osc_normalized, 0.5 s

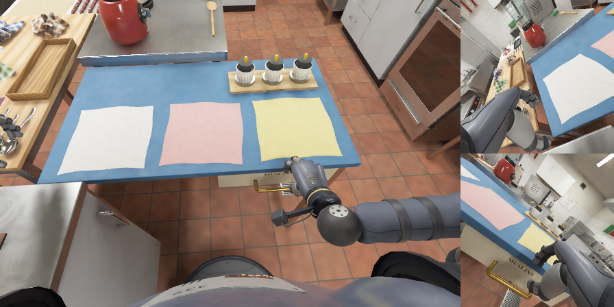R 368 -198 875, 35 0 -94, 94 0 35, 32, tips 15 23 124, 23 70 125, 6 70 125, -10 41 66, -21 39 60. L 433 470 1022, 0 0 -100, -100 -8 0, 66, tips 15 -6 125, 23 -87 125, 6 -88 126, -10 -40 66, -22 -39 60. Base. Head -5 58. Camera 118 -6 1429, 53 -5 -85, -9 -100 0

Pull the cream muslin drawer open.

[-0.161, 0.068, -0.185, -0.001, -0.403, -0.015, 0.33, 0.000, 0.000, 0.000, 0.000, 0.000, 0.000, 0.000, 0.000, 0.000, 0.000, 0.000, 0.000, 0.000, 0.000, 0.000, 0.000, 0.000, 0.000, 0.000, 0.000, 0.000, -0.38, 0.000, 0.000, 0.000, 0.000, 0.000, 0.000, 0.000, 0.000, 0.000, 0.000, 0.000, 0.000, 0.000, 0.000, 0.000, 0.000, 0.000, 0.000, 0.000, 0.000]
